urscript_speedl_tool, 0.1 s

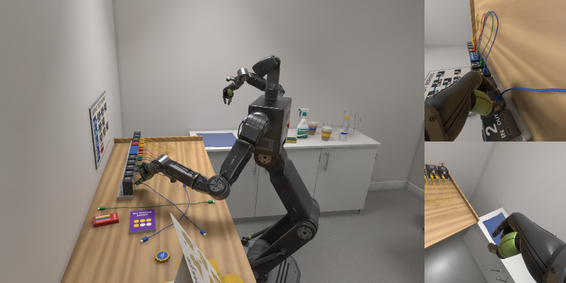R 112 451 1959, -6 100 -2, -61 -2 79, 7, tips 15 31 125, 15 63 125, 7 44 74, -10 40 66, -21 39 59. L -348 731 1355, -73 68 -6, 4 -4 -100, 2, tips 17 -34 124, 17 -57 125, 7 -45 63, -10 -43 56, -22 -42 51. Base. Camera 781, 1 35 94, 100 -3 0

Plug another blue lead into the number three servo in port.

speedl(in_tool([0.000, 0.000, 0.000, 0.00, 0.00, 0.00]), a=5) # right
rq_move(237) # right
set_thumb([0.000, 0.000, 0.000]) # right
set_index([0.000, 0.000, 0.000]) # right
set_middle([0.000, 0.000, 0.000]) # right
set_ring([0.000, 0.000, 0.000]) # right
set_little([0.000, 0.000, 0.000]) # right
speedl(in_tool([-0.022, -0.005, 0.014, -0.06, -0.02, 0.01]), a=5) # left
rq_move(255) # left
set_thumb([0.000, 0.000, 0.000]) # left
set_index([0.000, 0.000, 0.000]) # left
set_middle([0.000, 0.000, 0.000]) # left
set_ring([0.000, 0.000, 0.000]) # left
set_little([0.000, 0.000, 0.000]) # left
set_base([0.000, 0.000, 0.00])
